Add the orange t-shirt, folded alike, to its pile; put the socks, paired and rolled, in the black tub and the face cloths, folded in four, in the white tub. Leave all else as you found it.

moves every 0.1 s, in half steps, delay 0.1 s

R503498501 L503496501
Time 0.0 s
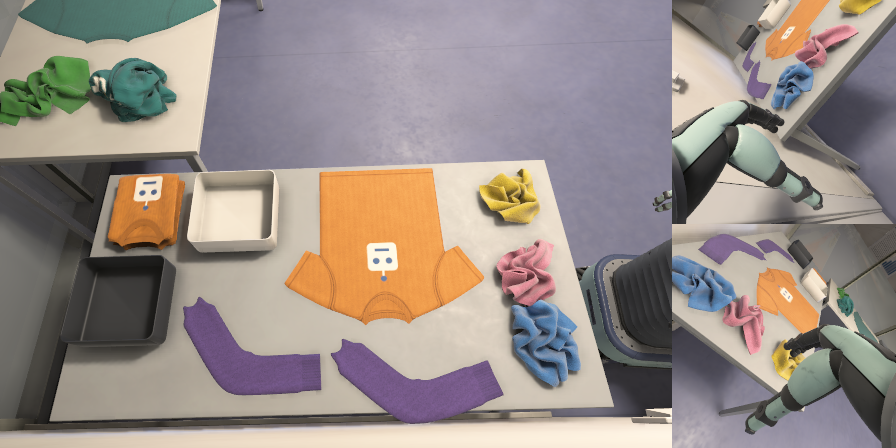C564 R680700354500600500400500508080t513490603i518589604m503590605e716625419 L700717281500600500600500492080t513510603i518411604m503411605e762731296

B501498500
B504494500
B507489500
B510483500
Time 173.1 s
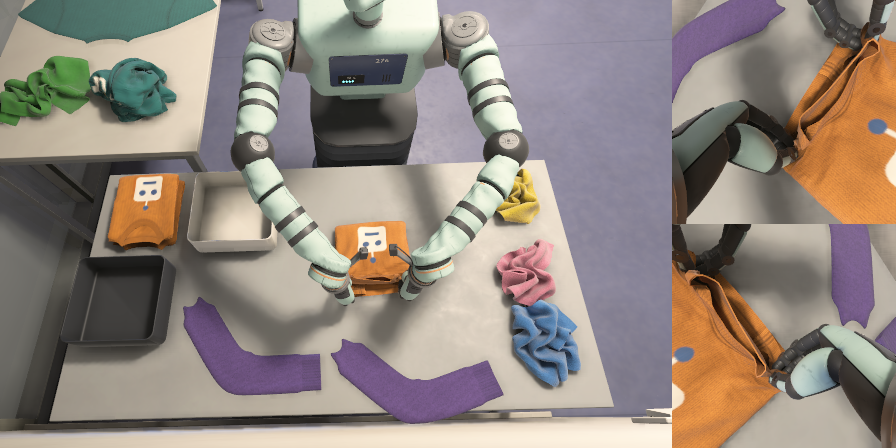C564 R500753331498582557523556420001t514535603i517549604m503549604e453679382 L537753334499582557519444581000t514463602i518451604m503451604e588686385

R499494503493500500500t500504498i500497499m500498499 L501494502493500500500t500497499i500505499m501500500
R500494500493500500500t499497500i500501500m500501500 L500494500493500500500t500505501i500499500m500498501
R499496498493500500500t499487502i500508501m500507501 L499494498491500501500t499514502i500492501m500493502
R499496498491500501500t499491502i500504501m500503501 L501494497491500501500t499511502i500496501m500497501e500494500
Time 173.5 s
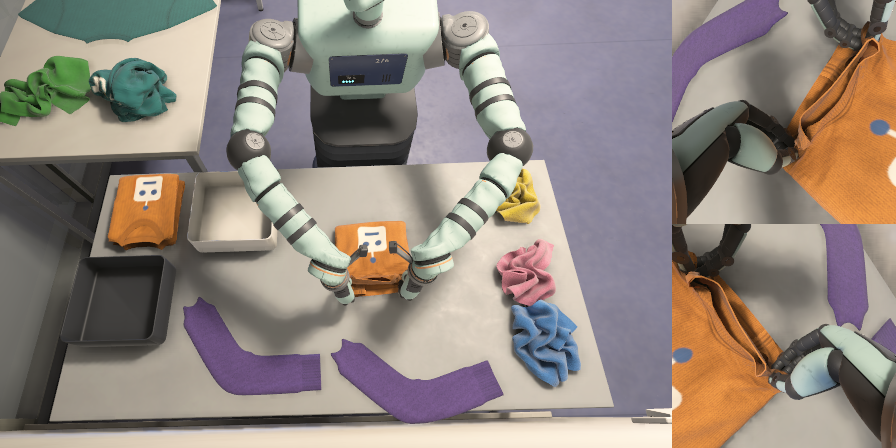C564 R500752331499585552523551417003t514534603i518549604m503550605e451677382 L537752333499585552519449584002t514465603i518451605m504449604e590685385

R500496496488500500500t499488501i500508500m500507500 L500494493488500500500t499512502i500492501m500494501
R501494490486500499500t500496500i500502500m500501500 L499496491486500499500t500504501i500498500m500499500
R502494483484500500500t500496500i500504500m500504500 L498496485484500500500t500505500i500496500m500496500
R500494477483500498500m500502500 L499496478484500500500t500501500i500499500m500499500
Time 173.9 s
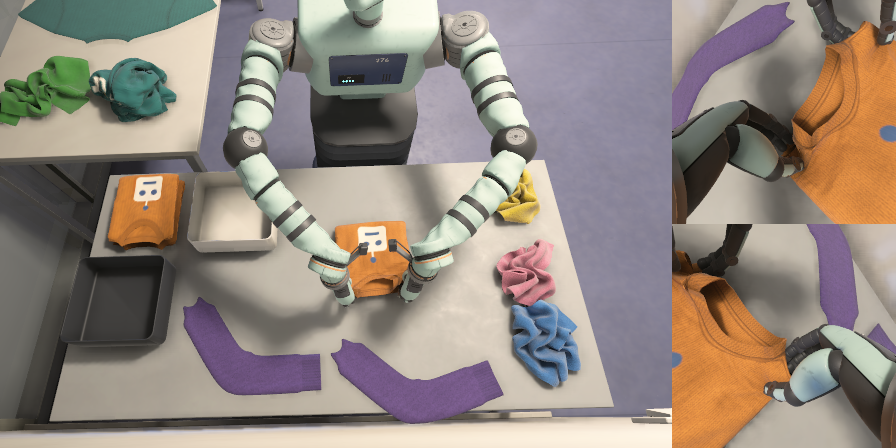C564 R501752328499590544523543413020t512523604i518556605m504556605e450675382 L537752330499590544519457588020t513477605i518444606m503444605e591683385

R501496474483500498500t500498500 L498496473484500500500t500502500i500498500m500498500
R503496473484500500500t500498500i500501500m500502500 L498496473483500498500t500502500
R504496475482502501500m500501500 L499496475481500499500m500499500
R501496478481502499500i500501500m500501500 L500496477482500501500i500499500m500499500
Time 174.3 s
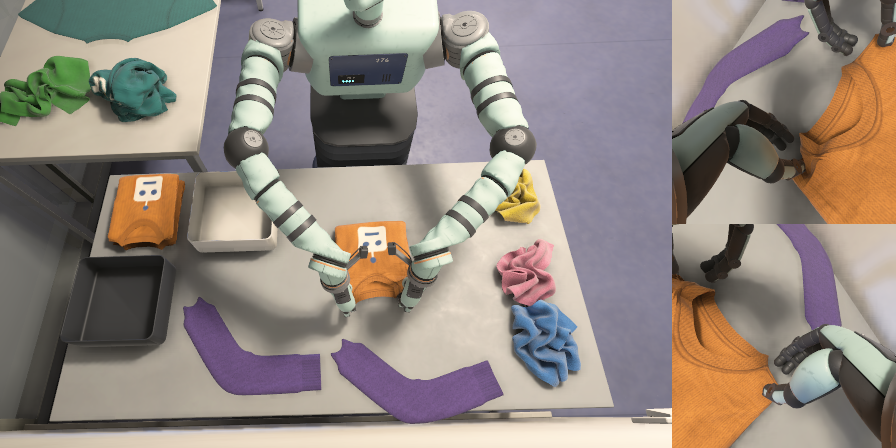C564 R501752321499594533523532408025t512521604i518558605m503558605e451676382 L537752323500595532519468593024t513479605i518442606m503442605e590684385

R501496486483500498500 L500496484484500500500i500499500m500499500
R500496493484500500500t500499500i500501500m500501500 L498494492484500500500t500501500i500498500m500498500
R500490500488500500500i500501500 L500490500488500500500
R499482503493500500500t500498500i500502500m500501500 L502482503491500501500t500502500
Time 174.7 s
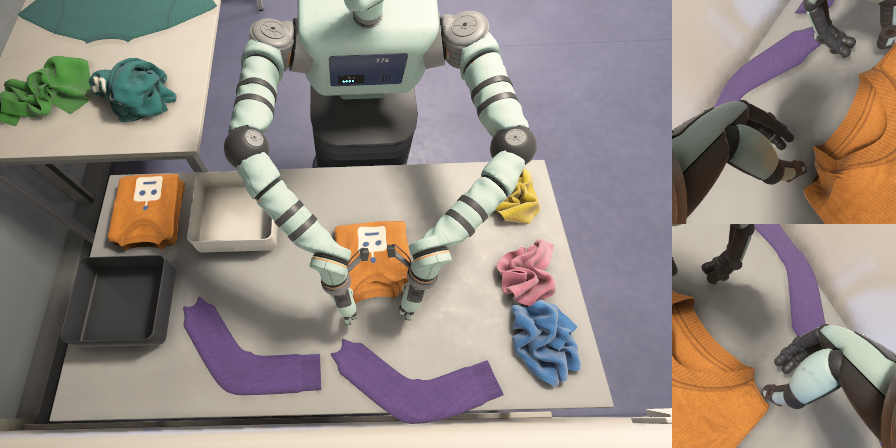C564 R501752317499598521523521405026t512520604i518559605m503559605e450674382 L537752320499598521519479596026t512480605i518441606m503441605e592683385

R498472504493500500500i500501500m500501500 L502472503493500500500m500499500
R496466505493500500500t500498500i500502500m500502500 L503466505495500499500t500502500i500499500m500499500
R495462503493500500500i500501500 L505462504493500500500
R495460503496498500500t500498500i500502500 L505460504t500502500i500498500m500498500
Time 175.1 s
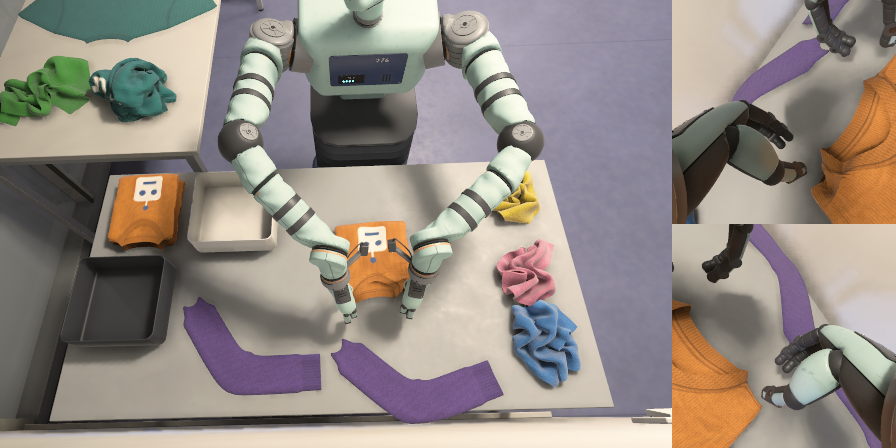C564 R501746317500599516523515404029t512518604i518561605m503561605e448668383 L538746320500599516519485597029t512482605i518440606m503440605e595679386

R495464507498498501500i500501500m500501500 L503464505497502499500
R496466509498496501500i500501500m500501500 L504466507499504498500i500498500e503480501
R495466512500494500500 L502466512502504499500
R494466517501494502500t501498500i500501500m500502500 L503466517502504499500t501502500m500499500
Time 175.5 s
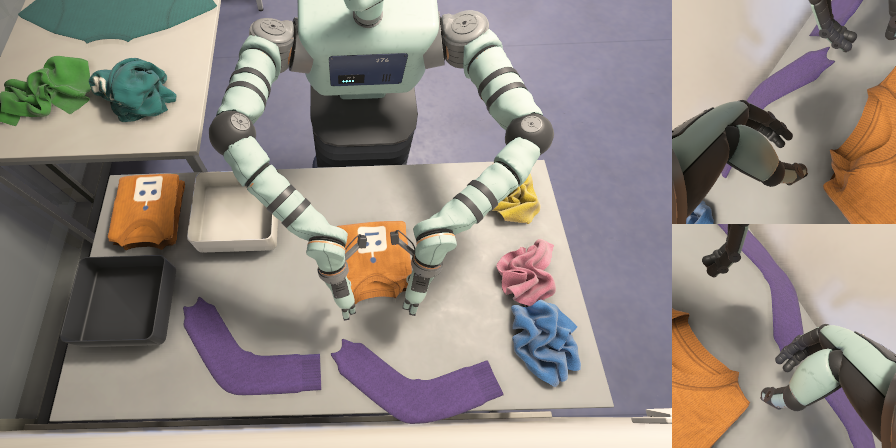C564 R500739318499599514525514404032t512517604i518562605m503562605e444664384 L539739320501599514520486597033t512483605i518438606m503438605e597674387

R495466524501496502500 L504466523502506499500i500499500
R495464528501496502500i500502500 L505464529502506499500i500499500m500498500
R494464533501494502500t500499500 L504464532500506500500t500501500
R492466539503494501500t500498500m500501500e484472512 L505466536501506497500t500501500i500498500
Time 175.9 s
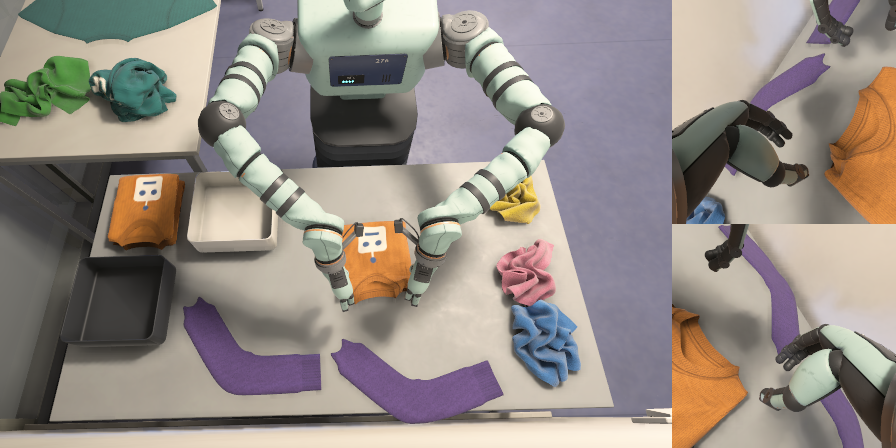C564 R499732323497599514529514405035t513515604i518563605m503564605e440658386 L540732325502599515524485596035t513485605i518437606m503437606e602669389

R492466542503496501500 L505466541t500501500
R493464543501496502500i500501500m500502500 L504464544502504499500t500502500m500499500
R494464550501494502500t500499500 L505464548502506499500
R493464552501494502500t500498500i500502500m500502500 L506464550502506499500t500502500i500499500m500498500
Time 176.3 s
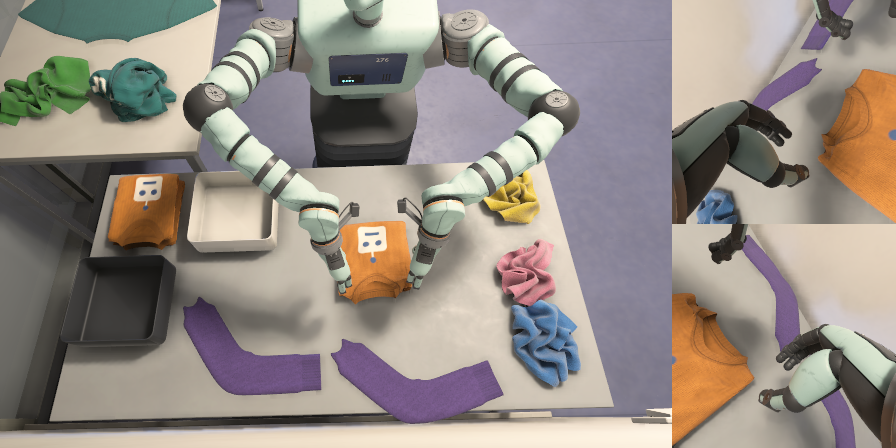C564 R497725332496599515532515407038t513514604i518564605m503565606e435650391 L541725334503599515528485595038t513486605i518435606m503435606e607663393

R491464556501494502500 L506464554502506499500
R490464559503496501500i500502500 L505464557502504499500t500502500i500498500m500498500
R490464563503496501500 L505464562502504499500
R489462566501494502500t500499500i500502500m500501500 L505462564502506499500t500502500i500498500
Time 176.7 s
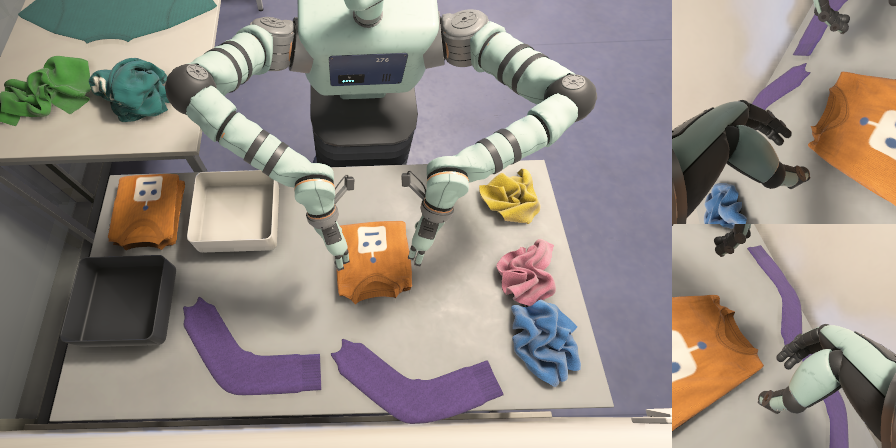C564 R496719343495599515535516408041t513512604i518566605m503566606e430645395 L542718344504599515531484594041t513487605i518434606m503434606e612659396

R490462568501494502500 L507462568503506498500m500499500
R491464565503496501500t500499500e480472530 L506464566503504498500
R494478542 L502478540502502499500
L501490513
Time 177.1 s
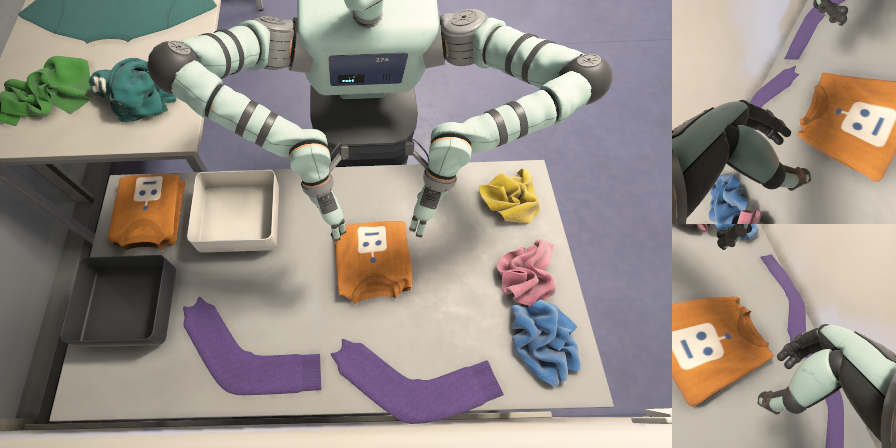C564 R493710358494599515539516409043t513512604i518568605m503567606e423637403 L543710359506599515534483592044t513489605i518433606m503433606e618652403

R500498500
R500498500
hold
hold
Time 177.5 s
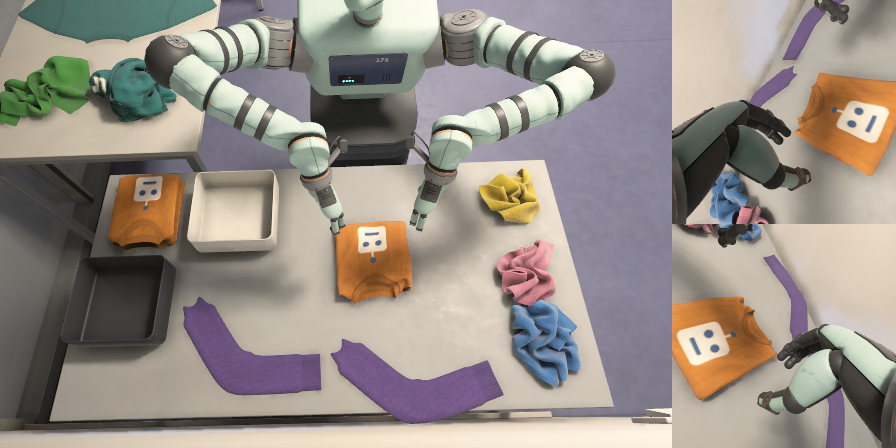C564 R493710358493598516539517409043t513511604i518568605m503567606e423637403 L543710360506598516535483592044t513489605i518433606m503432606e618652403

hold
R499496503 L499498503
hold
R501496502
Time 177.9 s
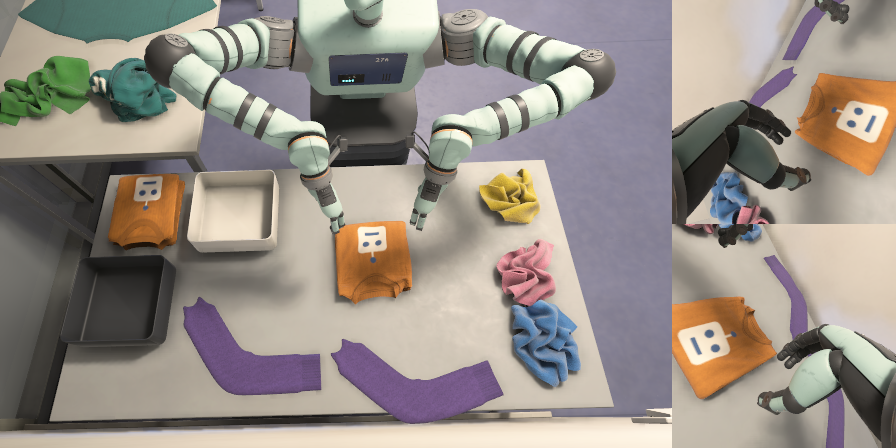C564 R493710359493599516539517409043t513511604i518568605m503567606e423637403 L543710360506599516535483592044t513489605i518433606m503432606e618652403

hold
hold
R500490504 L499490503
R499474505498498501500e491504496 L500472504e498488504
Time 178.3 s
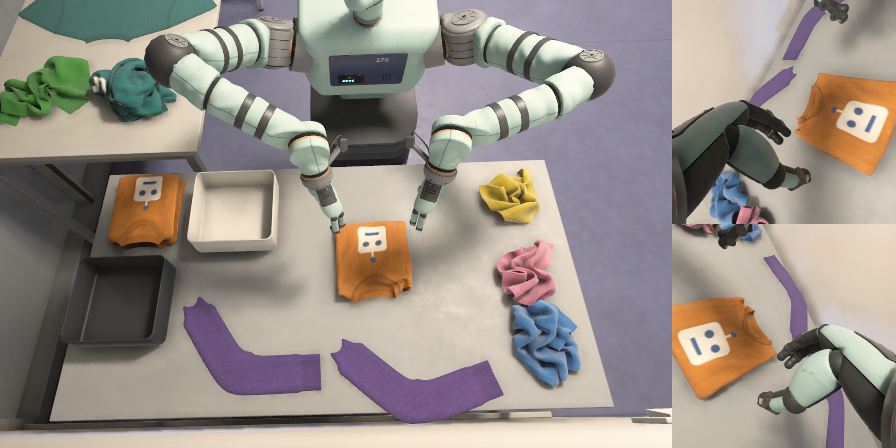C564 R493709359493598516539517409043t513511604i518568605m503567606e423637404 L543710360506598516535483592044t513489605i518433606m503432606e618652403

R499456505e486500496 L500456504498500501500e498474508
R499448505e490488499 L499448505e496466509
R500456504e496490498 L499454505e494472506
R500466500e498494497 L500464500e494478501
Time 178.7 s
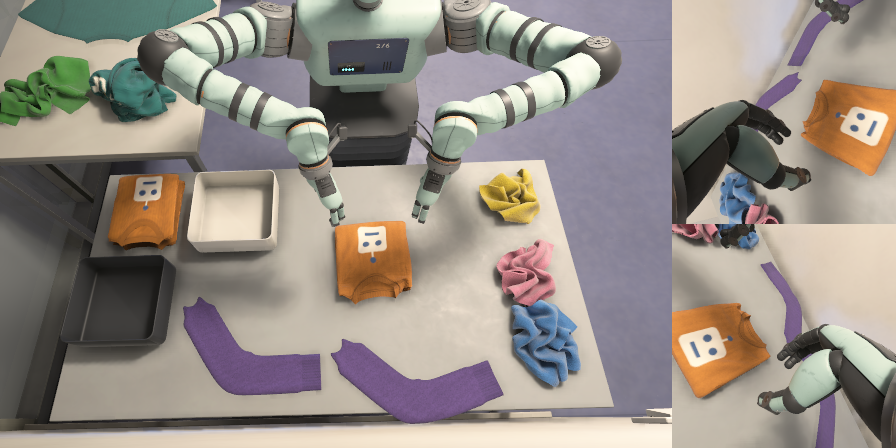C564 R493699360493599515539517410043t513511604i518568605m503567606e421635404 L543699361506599515535484592044t513489605i518433606m503432606e617645405

R500482496e496510493 L501484497502500499500e495494499
R500496496502500499500e495520491 L501498497e497506495
Re499516494
hold
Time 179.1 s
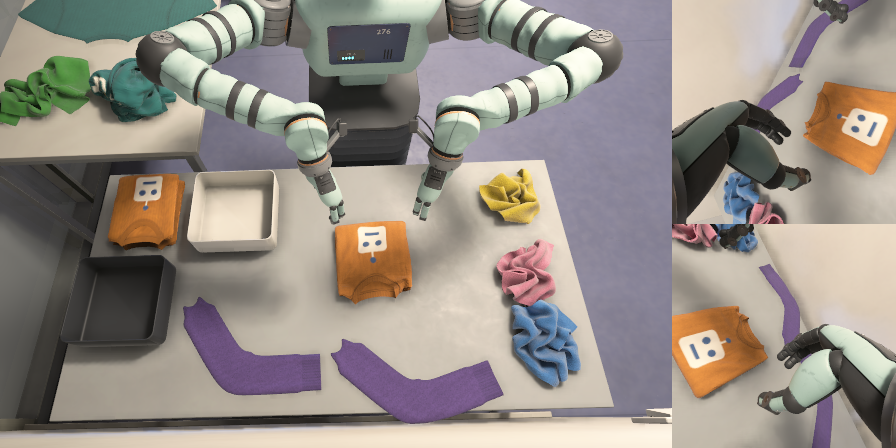C564 R493698358493598516539518410043t513511604i518568605m503567606e420637403 L543698360506598516535482592044t513489605i518433606m503432606e617644405

hold
hold
B497500500
B487498501
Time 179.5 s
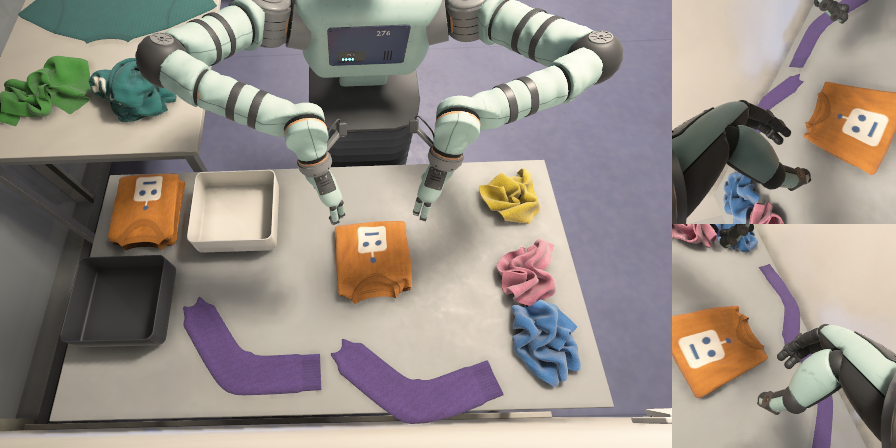C564 R493698359493598516539518410043t513511604i518568605m503567606e420637404 L543698360506598516535483592044t513489605i518433606m503432606e617644406

B471496501
B459494501
B455494502
B460494502
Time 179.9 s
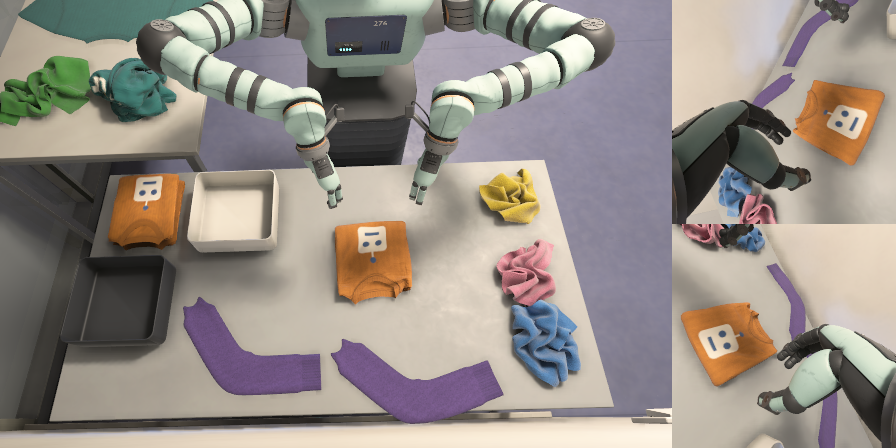C564 R492698372493598516540518410043t513511604i518568605m503567606e418636414 L542698373506598516534483592044t513489605i518433606m503432606e616644417

B472496501
hold
hold
hold
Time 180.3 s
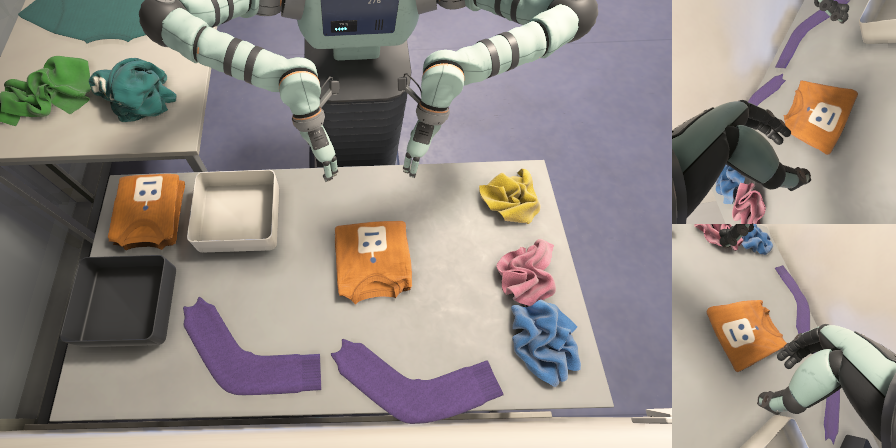C564 R490698382493598516540517410043t513511604i518568605m503567606e417637425 L540697384506599516534483593044t513489605i518433606m503432606e614645429

hold
hold
hold
hold
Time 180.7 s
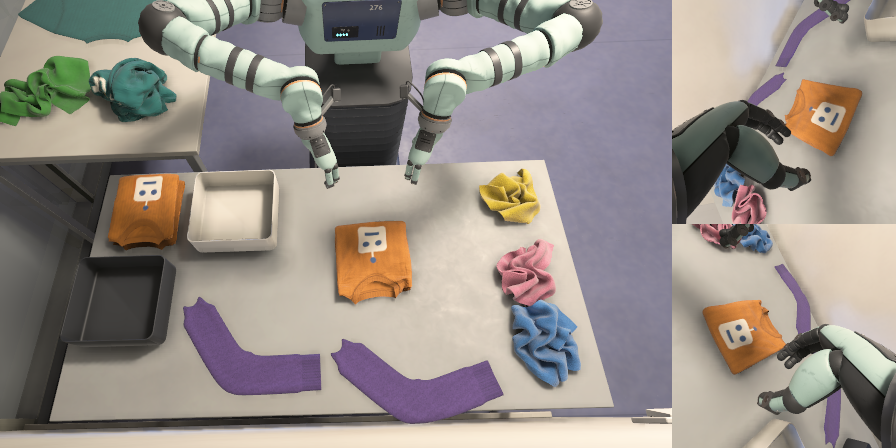C564 R490697382493599516540517410043t513511604i518568605m503567606e416636426 L541697383506599516534483593044t513489605i518433606m503432606e614644429

hold
hold
hold
R504512502493506500500 L499512503493502504500
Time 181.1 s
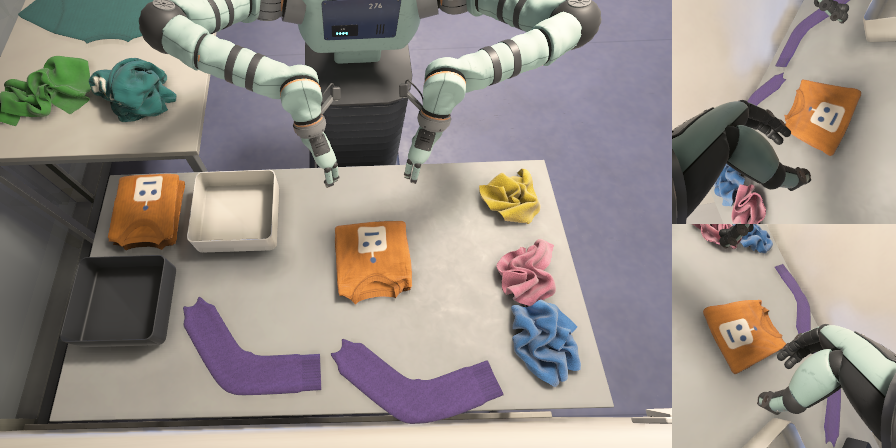C564 R490698381493598516540518410043t513511604i518568605m503567606e417637425 L541698382506598516534482592044t513489605i518433606m503432606e614644429

R506526503483512498500 L498526504485504506500
R508532502480514498500 L499532503483506507500
R509534499482512497500t500499500m500501500 L500534500484506509500
R508536498482512497500 L499534498483506510500
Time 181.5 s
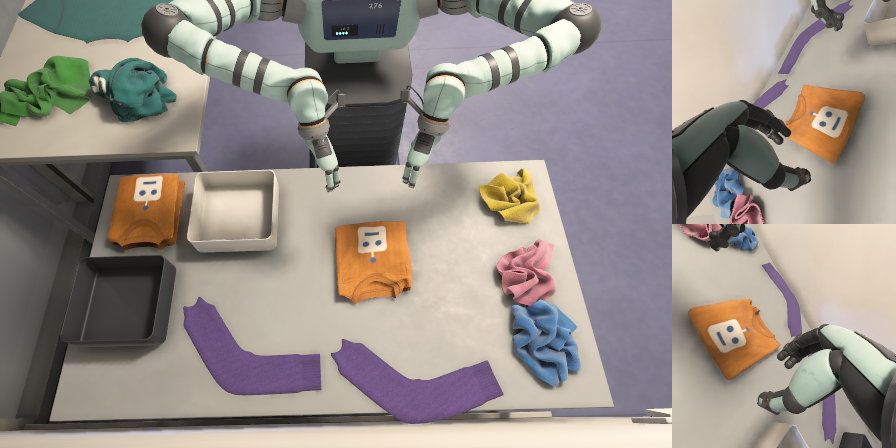C564 R492704381495600505532507406043t513511604i518568605m503567606e417638424 L540704382502600506538493592044t513489605i518432606m503432606e617649429

R508534498482514497500 L499534498482506508500
R507532500482514497500 L497534499483506507500
R507532500480514498500 L498534501484506509500
R509534499480512498500 L498534501484506509500
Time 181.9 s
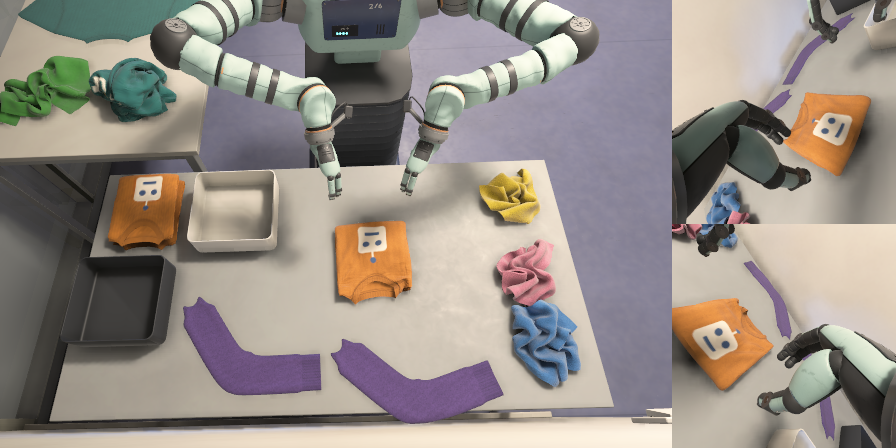C564 R494713379497599490521491403044t512511604i518568605m503568606e421645420 L540713381494600493542509590044t513489605i518432606m503432606e621659431

R509534499482512497500 L497534499483506507500
R509534499482514497500 L497534499483506507500
R509534499482514497500 L498534501484506509500
R509534499482514497500 L498534501483506510500
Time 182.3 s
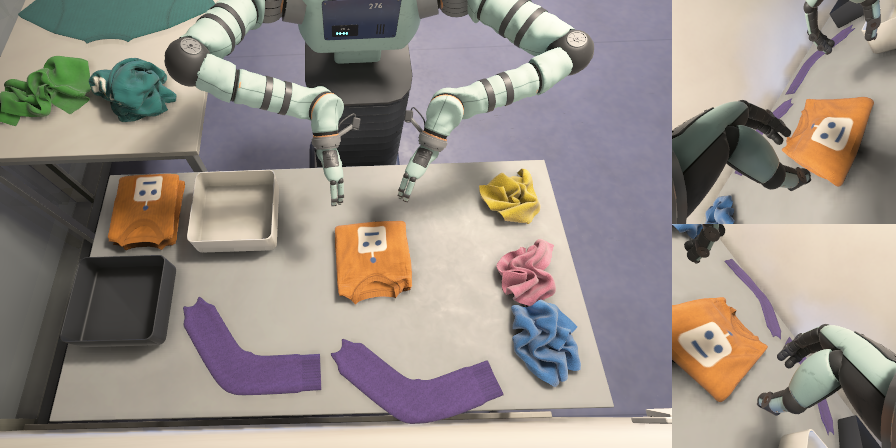C564 R496721378498597477511477403045t512511604i518568605m503568606e426653416 L539721380488597481545523586044t513489605i518432606m503432606e624669434

R507534500480514498500e534540483 L499534498482506508500
R507534500480512498500 L499534498483506507500
R509534499483512498500 L499534498484506509500t500501500i500499500m500499500
R508536498483514498500 L497534499483506510500
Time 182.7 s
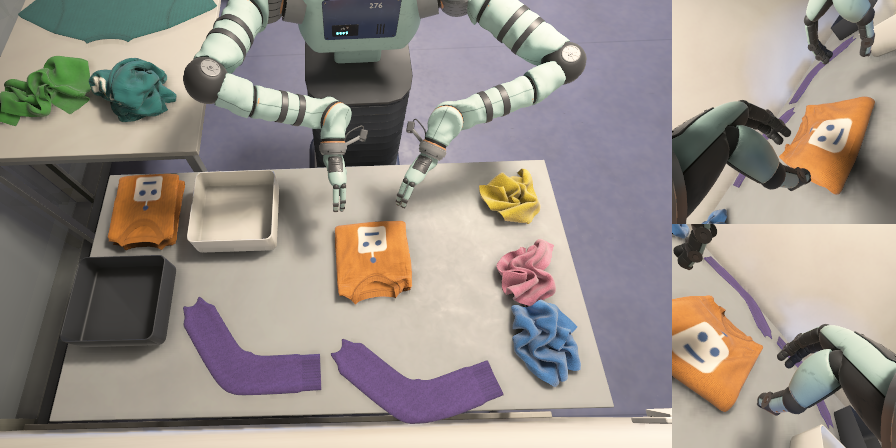C564 R498729377497593464501464407045t512511604i518568605m503568606e433662413 L539729379480593470547536580044t513489605i518432606m503432606e626680437

R508534498480514498500e525568495 L497534499482506508500
R509534499480512498500e517582502 L499534498483506507500
R507532500482512497500e513582506 L497532499485504506500
R503520501489508497500e507552505 L497518499490502506500
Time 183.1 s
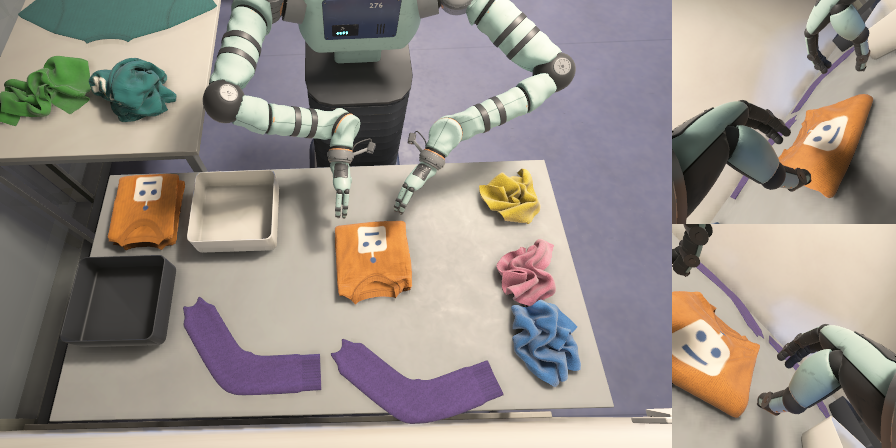C564 R500737376494587452491451413045t512511604i518568605m503568606e437679413 L538737378473588460548548573045t513490605i518432606m503432606e627692443

L498504501
hold
hold
L499496503
hold
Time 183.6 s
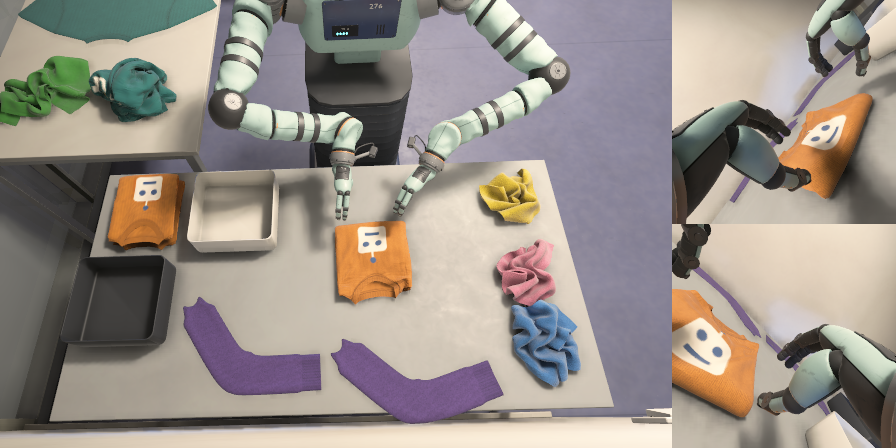C564 R500738376494587451490450414045t512511604i518568605m503568606e437681413 L538738378472586458548550572045t513490605i518432606m503432606e627694444

hold
R498498501
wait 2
R498514497e499518505 L495514499
R499530491e497538511 L492530493
R499534491e498542513 L491534492
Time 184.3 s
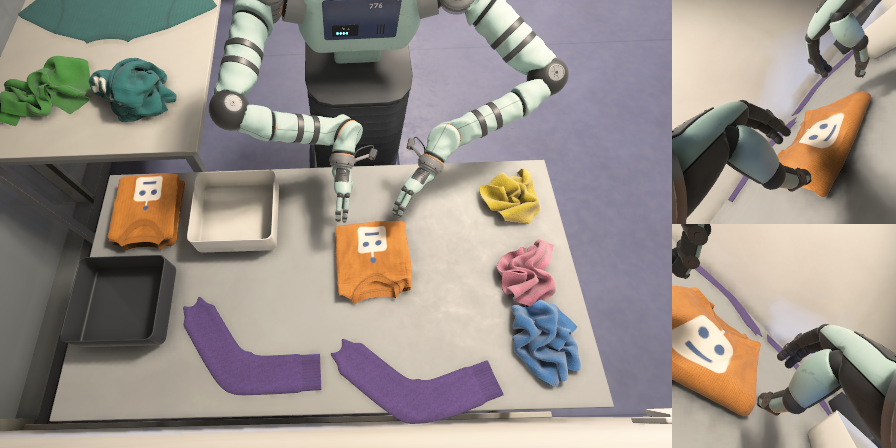C564 R500742374494587451490450414045t512511604i518568605m503568606e437685414 L537742377472586458548550572045t513490605i518432606m503432606e625697444

R498532492e498540513 L491532492
R498528492e498538513 L492528493
R499526494e498536513 L493524495
R500524496 L494522497
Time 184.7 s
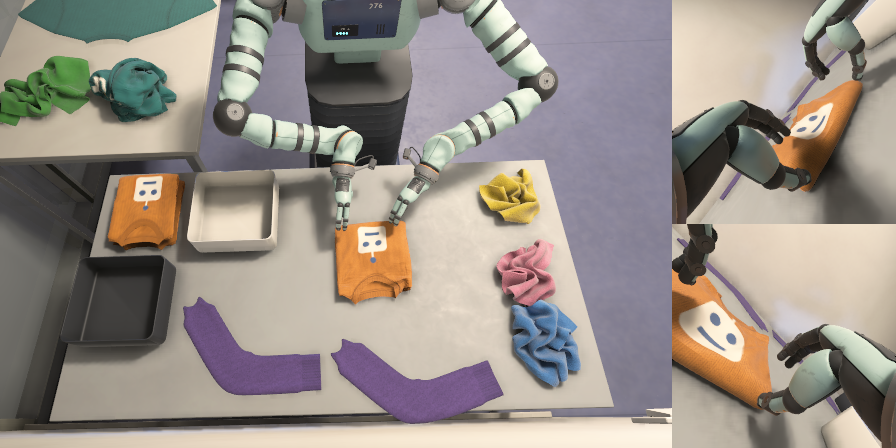C564 R500748372494587451490450414045t512511604i518568605m503568606e436691416 L536748375472586458548550572045t513490605i518432606m503432606e623701443

R500520496 L496520498
R498518497 L496518498
R499514498 L496514498
R499512498 L496512498
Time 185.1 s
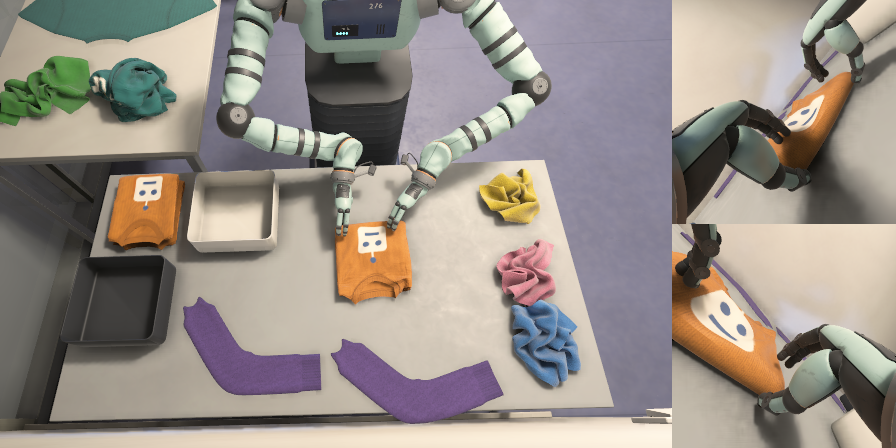C564 R500754371494587451490450414045t512511604i518568605m503568606e437696418 L535753374472586458548550572045t513490605i518432606m503432606e620705444

R500510500 L497510499e492500493
L498504501e496496493
Le496502498
Rt501498500
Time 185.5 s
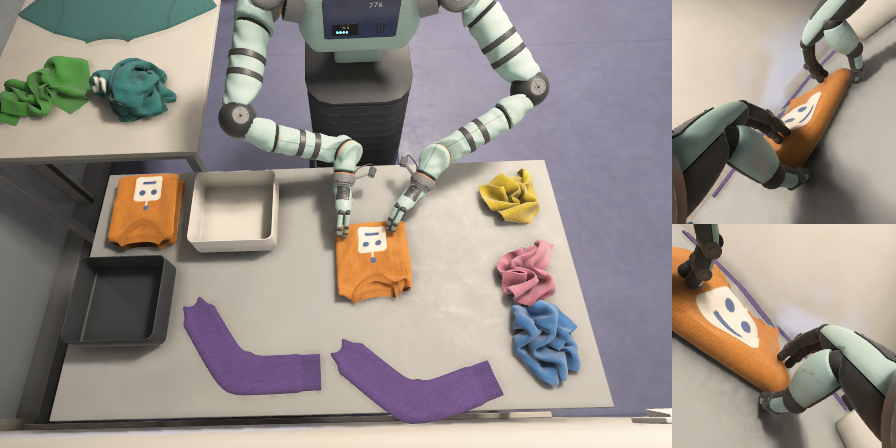C564 R500755371494587451490450414043t512512604i518568605m503568606e438696418 L535755374472587458548550572043t512488604i518432606m503432606e619705443

Lt501503500
Rt501499501m500499500 Lt500501500i500502500m500502500
R498502497t501504500i499497500m500498499 L496502498t501496500i499503500
R498502492t501509499i499494499m500496499 L494502494t501491499i499506499m500504499
R498502492t501514498i499490499m500494499 L493502492t501485498i499510499m500506499
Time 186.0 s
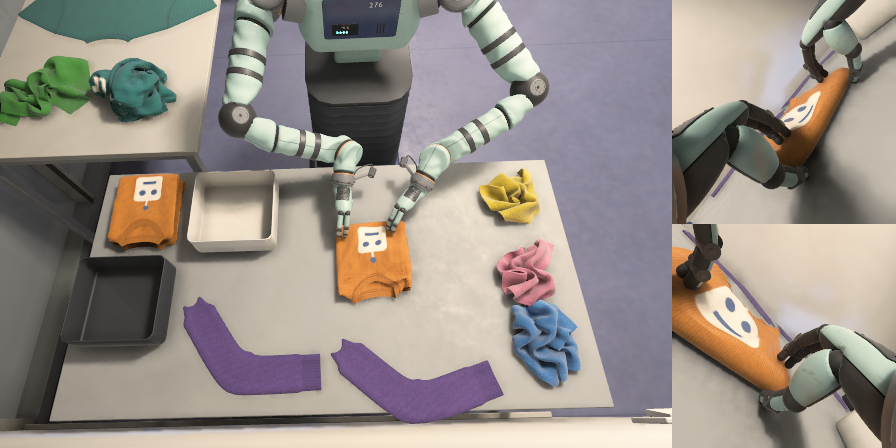C564 R500755370494587451490450414037t513516604i517565605m503566605e438696418 L534755373472587459548550572037t513484604i517435605m503434605e619705443

R498500492t501518496i500487498m500493499 L493500492t501486498i500510499m500506499
R497498495t501515496i500489498m500493499 L495496496t501485496i500511498m500507499
R498496497t501512497i500491498m500493499 L496496498t501488497i500510498m500507499
R499498498t501508498i500493498m500494499 L496498498t500490497i500508498m500507499
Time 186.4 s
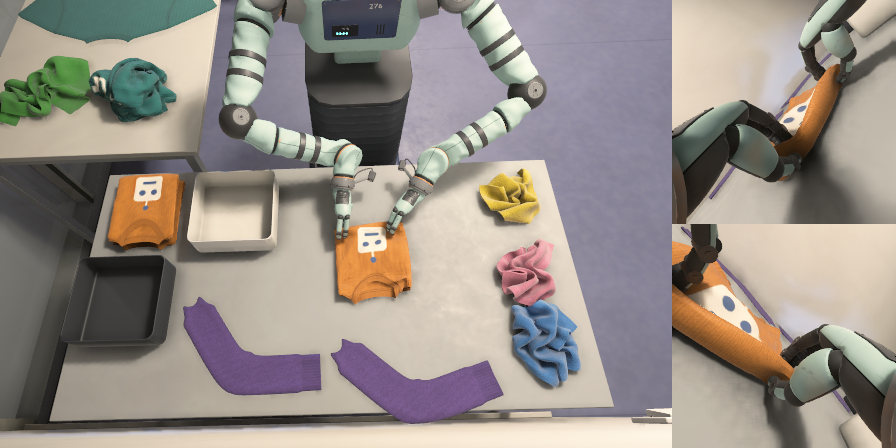C564 R500756368494587451490450414013t514531601i517554604m503559604e438696418 L534756372472587458548550572014t514469601i517445604m503440604e618706442

Ri500493499m500495500 L497500499i500506498m500506499
R498500501t500507499i500493499m500496500 L497500499t500493498i500506498m500505499
R498500501t500507498i500493499m500496500 Lt500493498i500507498m500504499
R498500501t501509497i500492498m500495499 L498498501m500504500
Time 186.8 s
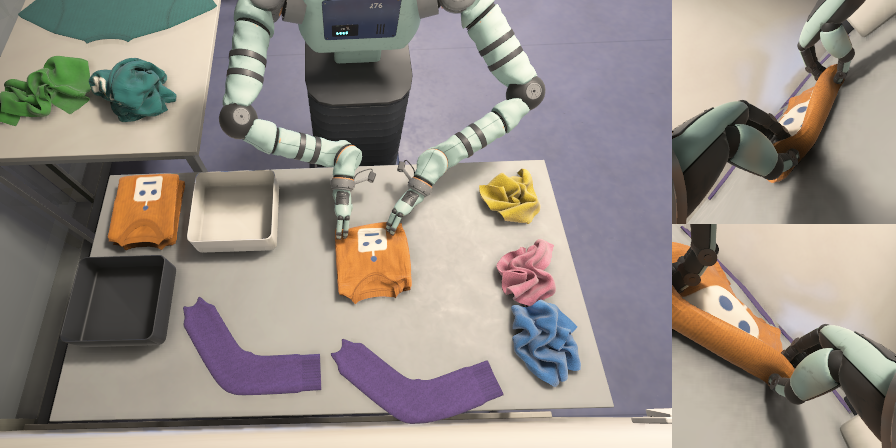C564 R500756368494587451490450414007t513533602i518552604m503554604e438696418 L533756371472586458548550572006t514466601i517448603m503446604e617706442

R500500500t501509497i499491498m500495499 L498500501t500492497i500508498m500504499
R500500500t501510497
R497500499i499491497m500496499 L500500500t500491497i500509498m500504499
R497500499t501511496i500490497m500495499 L500500500
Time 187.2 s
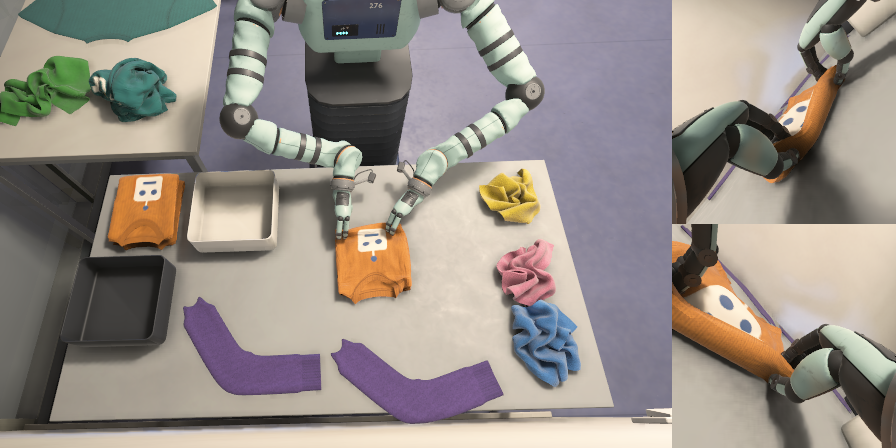C564 R500757368494587451490450414005t513533602i517551605m503552604e438696418 L533757371472586458548550572005t514466601i518448604m503447604e617707442

Rt502512496 L497500499m501505499
Lt500490497i499510497
Rm501495498 Lt500489496m501505498
R500500500t501513495i499489496m501494498
Li499511496m500506498
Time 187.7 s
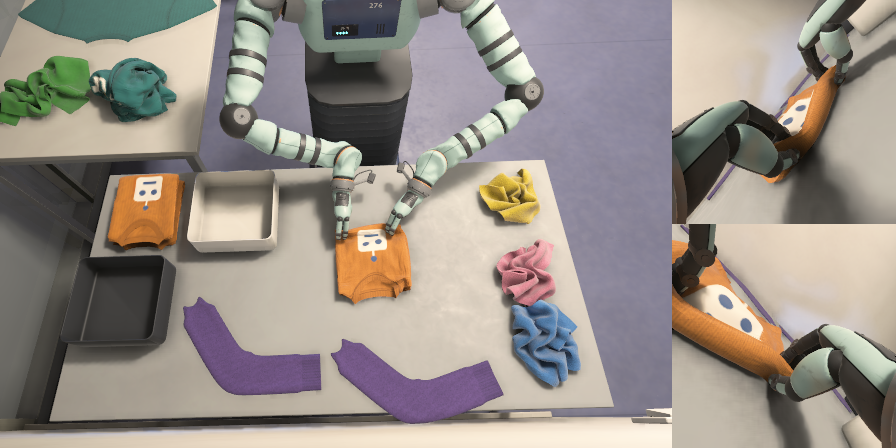C564 R499757367494587450490450414005t513533603i518551605m503551605e438696418 L533757371472586458548550572005t515466602i518448605m504448604e616707442

hold
Li500511496
hold
R498496501
R498488501 L500490500
R498480501e500486493 L500480500
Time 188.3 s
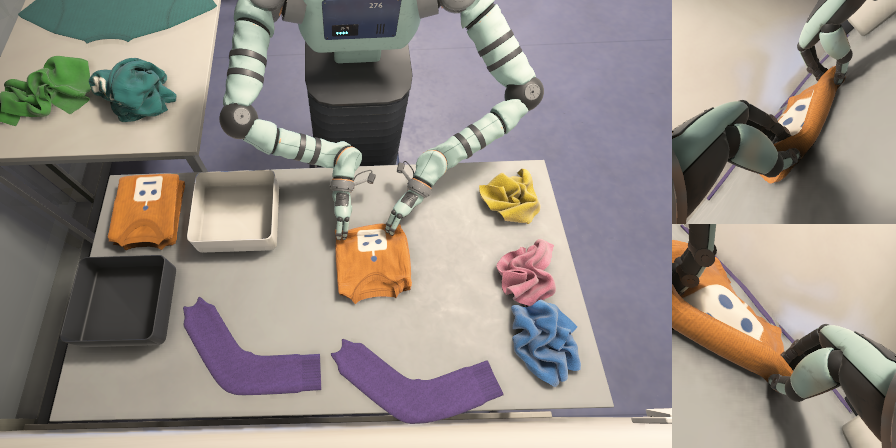C564 R500756367494587451490450414005t513533603i517550605m504551605e438696417 L533756371472586458548550572004t515466602i518449605m504449604e617706441

R500474500 L500474500t500488495
R500470500 L499470503
R498466501 L498466501
R498466501 L498466501
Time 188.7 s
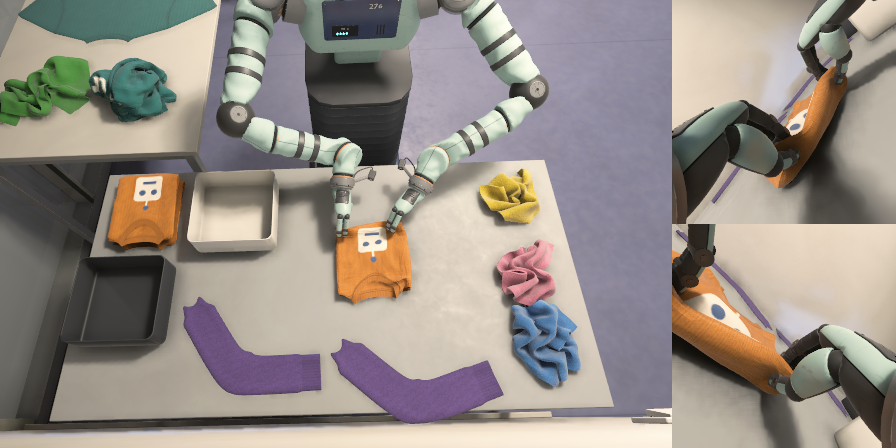C564 R500751367494587451490450414005t513533603i517550605m504551605e437693416 L533750370472586458548550572004t515466602i518449605m504449604e618703440

R500464500498500501500i500489496 L500464500
R500462500496500500500e497480495 L499460498497500499500
R497460499t502514495 L499460498
R498458501497500499500 L498458501496502500500
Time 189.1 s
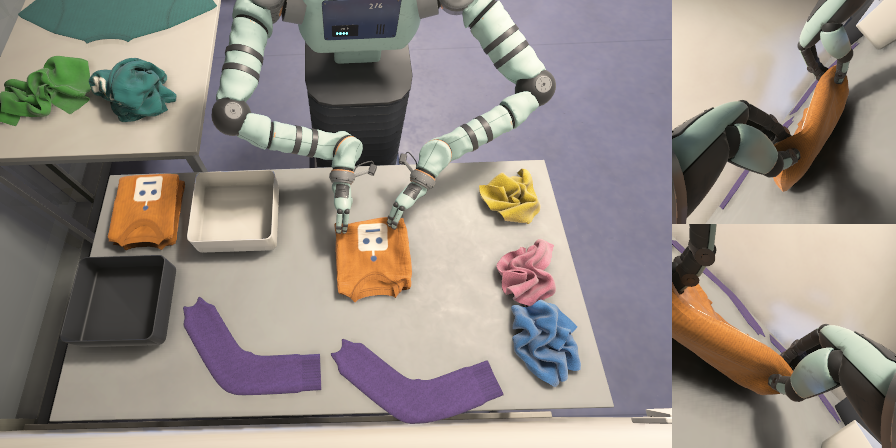C564 R500744367494586449490449415005t513533603i517550605m504551605e436690416 L533744370472586457548551572004t515466602i518449605m504449604e619699439

R500456500496500500500m500494498 L498456501496502500500
R499454498i500488496 L499454498496500500500
R499452498496500500500e496476493 L499452498e505468488
R499452498e496474493 L499450498497500499500e505464488
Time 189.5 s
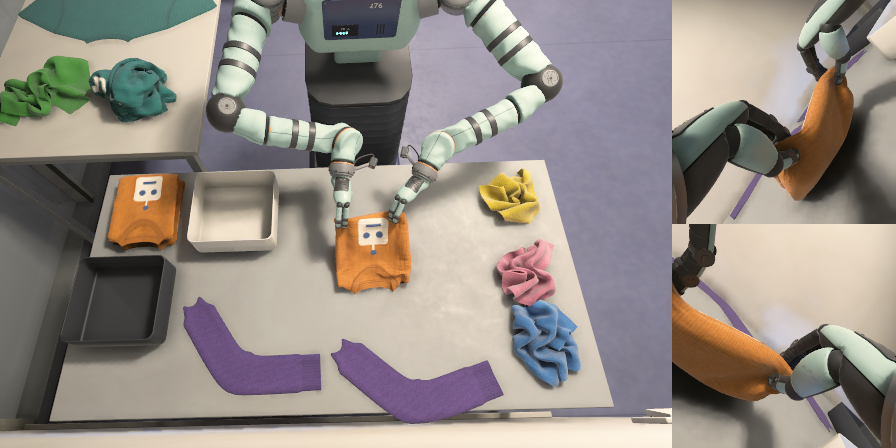C564 R500733366494584447490446416004t513533603i518550605m504551605e433685415 L533733369472585455548553570004t515466602i518449605m504449604e621692437

R499448498497500499500t501515494m500493497e495476496 L499448498496500500500e506466490
R499446498496500500500e495476496 L499446498496500500500e505468493
R500444500496500500500e495476496 L501444497
R499442498496502500500e495474496 L501442497497500499500
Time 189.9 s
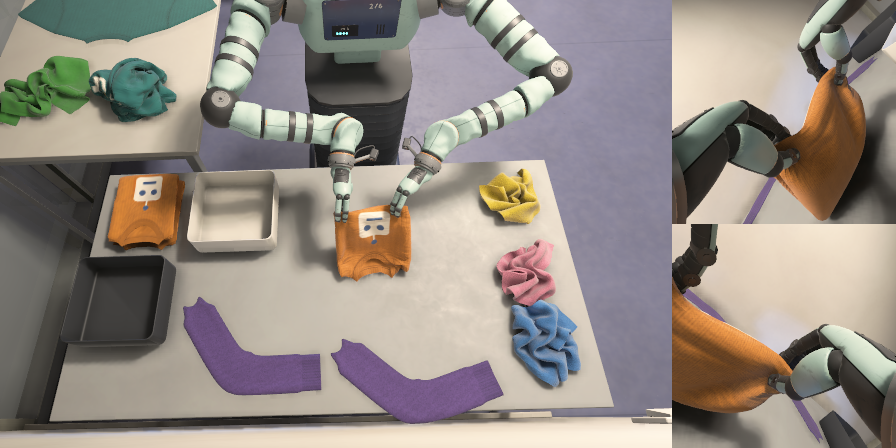C564 R500724365494583445490445417004t513533603i518550605m503550605e432681414 L533723368472584453548554569004t515466602i518449605m504449604e623686436

R499442498e496472498 L499440498496500500500
R499440498497500499500e495470499 L499440498496500500500
R499436498496500500500e494468497 L499438498496500500500
R499436498496500500500e496468498 L498436497
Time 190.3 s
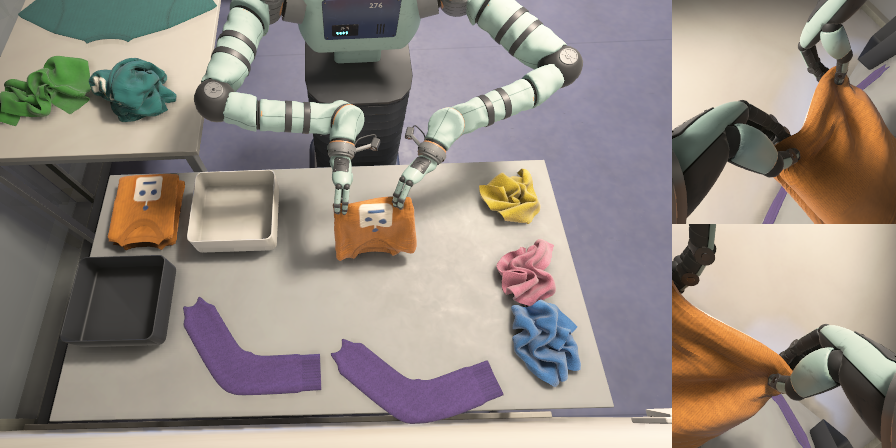C564 R500709364494582443490442419004t513533603i518550605m503550605e431673413 L533709367472582451548557567004t515466602i518449605m504449604e624676434

R498432497496500500500e495466499 L500432496497500499500
R498430497496500500500e497466499 L500430496495500499500
R499430498e497466499 L500428496
R499426498497500499500e498462501 L500426496497500499500
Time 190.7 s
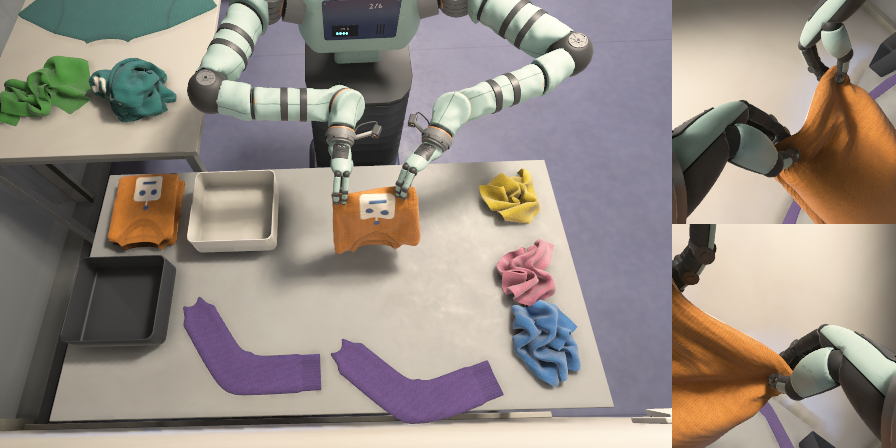C564 R500695363494580441490441420004t513533603i518550605m503550605e430665413 L533694365473581448548558566004t515466602i518449605m504449604e624665433

R498424497495500499500e501462502 L500424496496500500500
R499426498e499464503 L500426496
R500452500 L499452498
R498480501498500501500 L498480501
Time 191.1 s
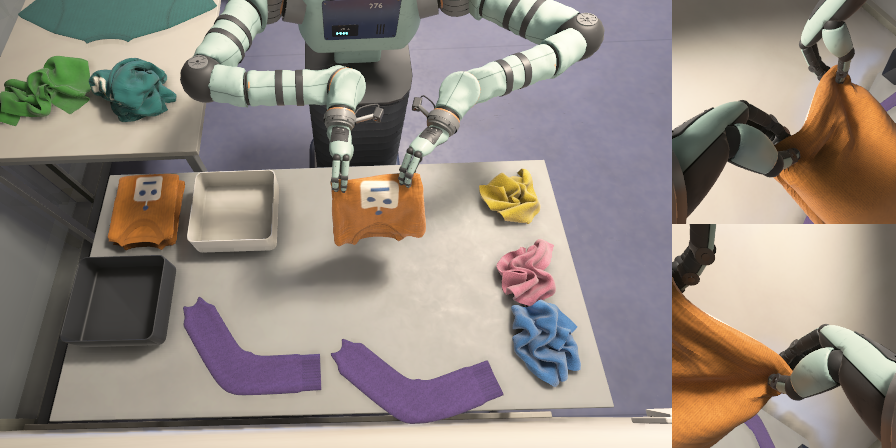C564 R500681362495579439490439422004t513533603i518550605m503550605e430658414 L533681364472580447548559565004t515466602i518449605m504449604e624656434

hold
hold
L499496503
hold
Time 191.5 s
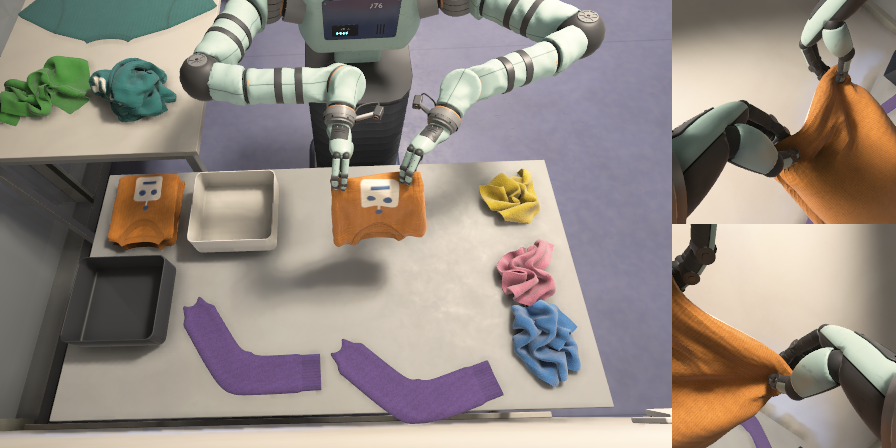C564 R499681362494579439490439422004t513533603i518550605m503550605e429658414 L533681364472580447548559565004t515466602i518449605m504449604e624656434

hold
hold
hold
R499498503
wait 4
B500498497
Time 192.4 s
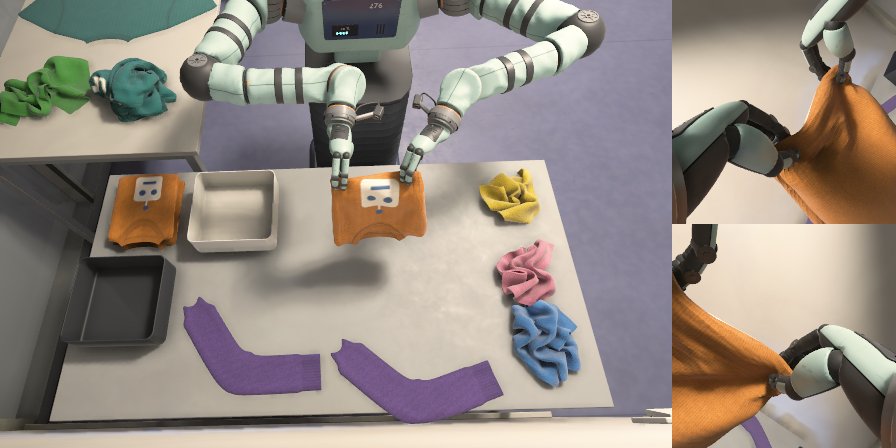C564 R500681362494579439490438422004t513533603i518550605m503550605e429658414 L533680364472580447548559565004t515466602i518449605m504449604e624656434

B501490488
B503479475
B504468462
B505458449
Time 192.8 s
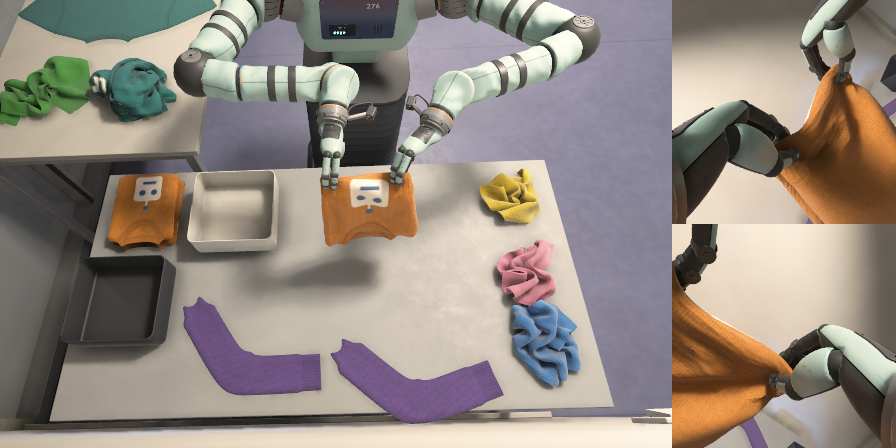C564 R487680362490579439486438423004t513533603i518550605m503550605e414658419 L521680363469580448551560562004t515466602i518449605m504449604e609656425

B506450440
B506444433
B506441429
B506440427
